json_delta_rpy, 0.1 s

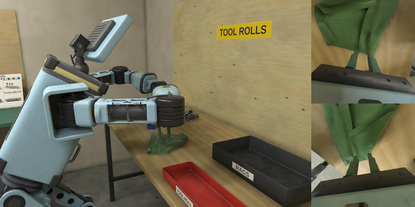R 468 -142 63, 5 -1 -100, 92 -40 5, 28. L 526 48 60, -2 -3 -100, -91 41 1, 29. Base. Camera 11 -1136 501, 37 90 -24, 92 -39 -2

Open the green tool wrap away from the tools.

{"right": {"position": {"x": -7.9, "y": -1.9, "z": -2.3}, "rotation": {"roll": 0.4, "pitch": 0.4, "yaw": -0.2}}, "left": {"position": {"x": 1.8, "y": -3.0, "z": -1.4}, "rotation": {"roll": 0.4, "pitch": -0.2, "yaw": -0.1}}}
